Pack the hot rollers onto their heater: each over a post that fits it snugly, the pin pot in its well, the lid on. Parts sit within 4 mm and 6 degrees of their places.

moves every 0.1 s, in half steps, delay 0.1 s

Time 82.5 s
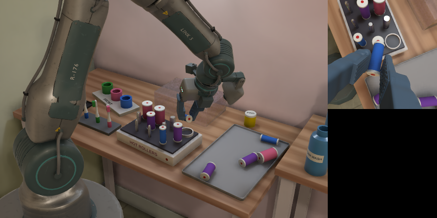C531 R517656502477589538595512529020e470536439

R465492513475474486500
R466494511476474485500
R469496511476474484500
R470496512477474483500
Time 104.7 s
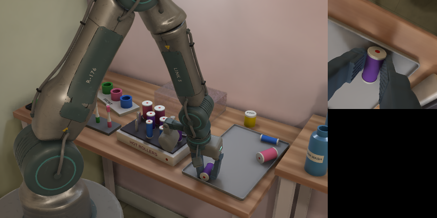C531 R527693481511597523410500544027e484544446

R497480499
R497470499
R497462499
R495452503496496497500
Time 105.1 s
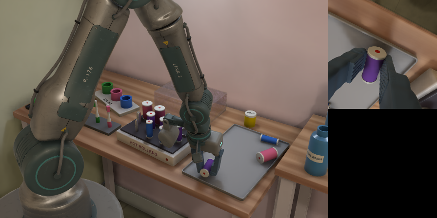C531 R527688481511597523410500544027e481542444

R492446506493492495500
R485448511489488492500
R482454514486484489500
R481460517483480485500
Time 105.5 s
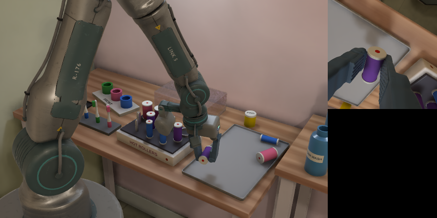C531 R524677483515597518407508536026e469536441

R479464518481476484500
R479466519480476483500
R477468522479474483500
R478470523480474482500
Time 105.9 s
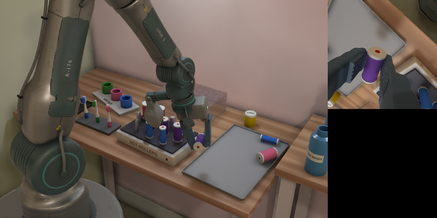C531 R520671487524597509404522520026e462534441

R479472523479474481500
R478474522480474480500
R477478525479472481500
R476480524478472482500
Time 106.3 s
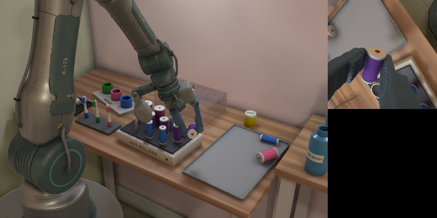C531 R516665492536593500407536497026e455533442

R477480525479474481500
R477480524480474482500
R476482523478474483500
R477484524479474482500
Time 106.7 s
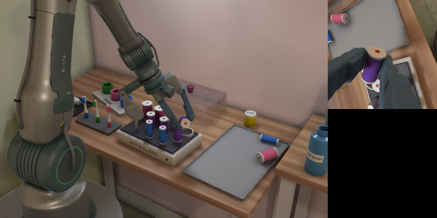C531 R510661498551586493417547469026e450533447

R477484525480472481500
R476484524480472482500
R477486524479474482500
R477488525479474481500
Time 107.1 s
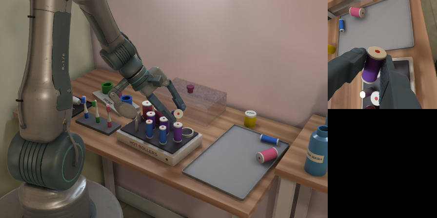C531 R506659503562578492430551449026e447534450

R477488527478474481500
R476486526478474481500
R475488525480474482500
R476490525481474482500
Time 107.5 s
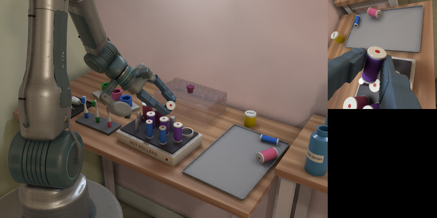C531 R501656509574567494449549429026e444536457

R476492525479474481500
R479492526478472482500
R478492528479472481500
R477492525479474481500
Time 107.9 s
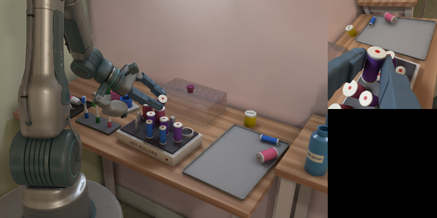C531 R496655515583556500471542414026e440538463

R475494526479474482500
R476496527480474481500
R476498527479474481500
R475498527480474482500
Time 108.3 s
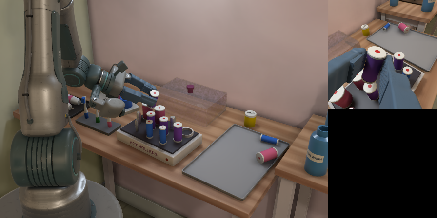C531 R491654521589545509494530405026e435541469

R476500526480472482500
R475502526479472481500
R474506527480474482500
R474508528480474481500
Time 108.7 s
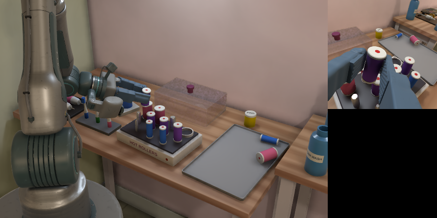C531 R485655528592534522519512403026e430546476

R476514526481474483500
R478516522484478486500
R485514516488484488500
R493508508494490494500
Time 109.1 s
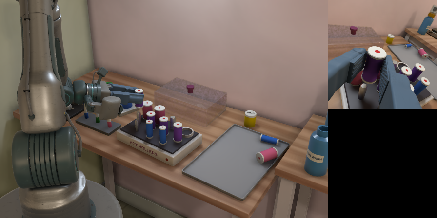C531 R481658533591528532533499406026e427550481

R497502501
hold
hold
hold
hold
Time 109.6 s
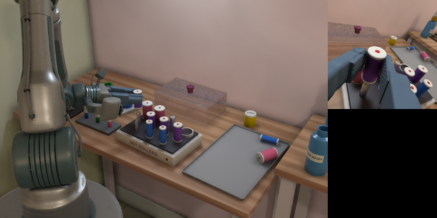C531 R480659534590527534536496407026e426552483

hold
R500498496
hold
R502496496
R502496496
hold
R499504497
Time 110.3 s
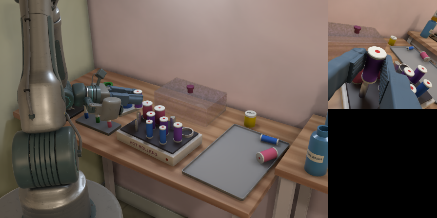C531 R480659534590527534536496407026e426551483

R499512497504500500500
R501518498
R501518498
R502518496
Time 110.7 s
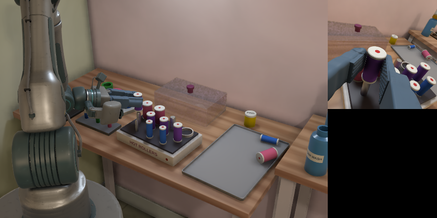C531 R480662534590526534536498407026e426554485

R499518497
R501522498
R501530498
R502536496
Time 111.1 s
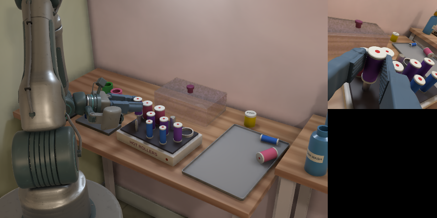C531 R480667534590526535536499407026e425557489

R502538496
R502534496499500502500
R503526497
R503514497
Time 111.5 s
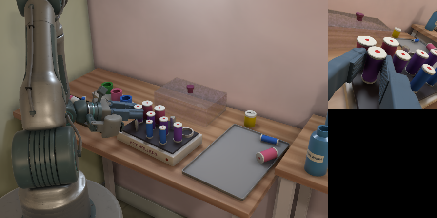C531 R480674534590526535536499407026e424563495

R502506496
hold
hold
hold
R501498498500500500500
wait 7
R501498498500500500510
R501498498500500500509
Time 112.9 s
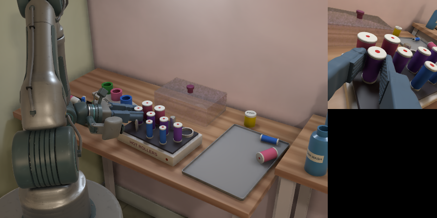C531 R480675534590526535536499407026e424564496

hold
R502500496
hold
R501498498
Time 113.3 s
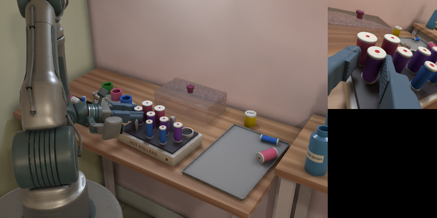C531 R480675533590526535536499407036e424565496

R501496498
R502496494
R500494489
R492484488
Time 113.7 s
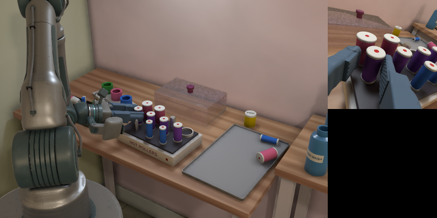C531 R480675533590526535536499407036e424565496

R483470488
R475456487
R478448486499502502500
R503444488501504509500
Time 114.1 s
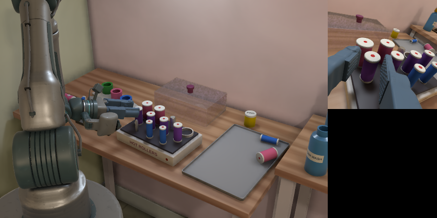C531 R476669531590526535536499407036e422560491

R534448491504506517491
R564464490505508526500
R577482487506510531500
R582494489506512532500
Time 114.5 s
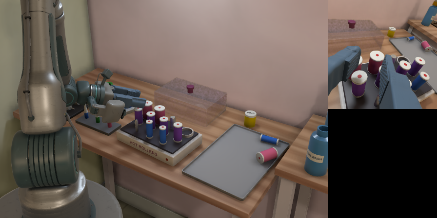C531 R485660529587538531532506405031e429547478

R580500489505512533500
R579506489505512535500
R579508487507512534500
R580512488506510534500
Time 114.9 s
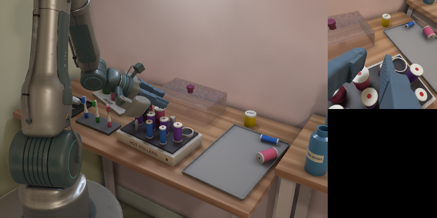C531 R502661527578558526520516403027e443541467

R580514487505510534500
R577516488506512534500
R575516488505512532500
R573518488505510532500
